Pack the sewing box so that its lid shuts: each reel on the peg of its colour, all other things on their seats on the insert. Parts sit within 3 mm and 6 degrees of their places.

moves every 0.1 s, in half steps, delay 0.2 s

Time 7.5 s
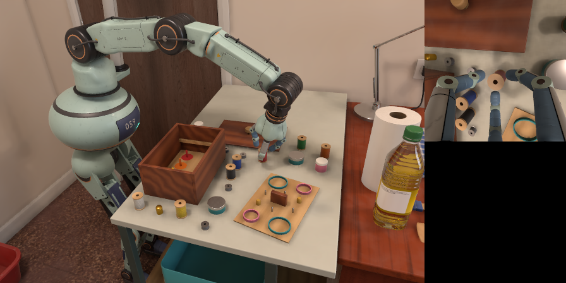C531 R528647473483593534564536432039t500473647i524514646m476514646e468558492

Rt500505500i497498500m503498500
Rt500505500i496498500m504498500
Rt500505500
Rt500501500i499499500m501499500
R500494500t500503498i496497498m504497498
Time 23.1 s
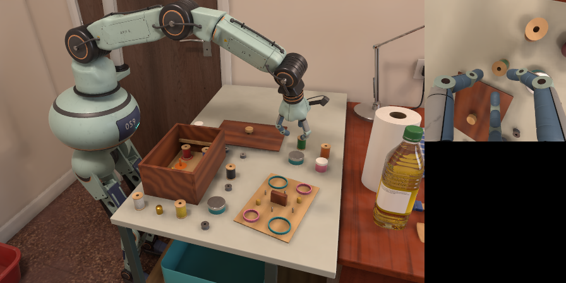C531 R558641489519593530448536422046t500469646i526515647m473515647e471551502

hold
R500500498500500498500
hold
hold
hold
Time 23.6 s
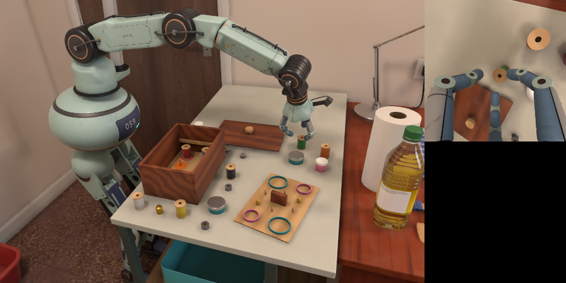C531 R560641489520593531450537422046t500469646i526515647m473515647e472557502

hold
R506516499
R510532497502500500500t500504500i495497500m504498500
R508536497
R502530498t500504500m504498500
R500516500t500504500i495497500m504498500
R500506500t500504500i495497500m504498500
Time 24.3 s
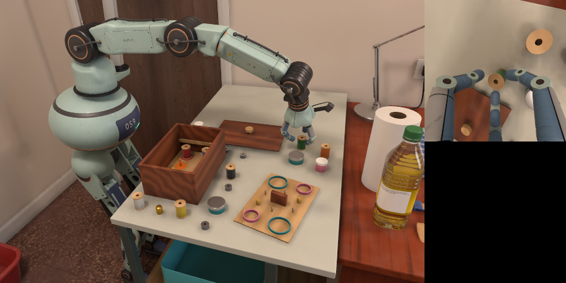C531 R562646488520593532450537422040t500472646i523514647m476514647e473564501

Rt500504500i495497500m504497500
R500502500t500504500i495497500m504497500
Rt500499500i499499499m501500500
Rt500503498i495497497m505498497
R500496500t500507497i490494495m510495495
